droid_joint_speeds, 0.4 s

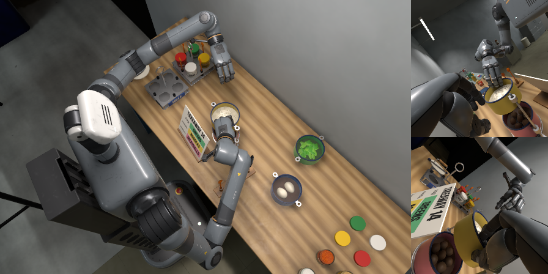R joints 5 26 -22 122 -134 59 140, 448 16 182, 39 17 -91, 31 90 30, 0, tips 17 37 123, 24 52 124, 6 52 123, -14 58 120. L joints 39 48 -16 82 118 -96 -69, 550 190 251, -12 -40 -91, 19 89 -42, 26, tips 17 -26 123, 25 -68 125, 6 -68 124, -15 -69 121. Torso joints 700. Camera 169 -434 1297, 16 38 -91, 84 -54 -8

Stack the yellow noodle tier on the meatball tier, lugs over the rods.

[-0.13, 0.01, -0.11, -0.19, 0.02, -0.29, -0.20, 1.00, 0.000, 0.000, 0.000, 0.000, 0.000, 0.000, 0.000, 0.000, 0.000, 0.000, 0.000, 0.000, 0.00, 0.00, 0.00, 0.00, 0.00, 0.00, 0.00, 0.73, 0.000, 0.000, 0.000, 0.000, 0.000, 0.000, 0.000, 0.000, 0.000, 0.000, 0.000, 0.000, -0.002]
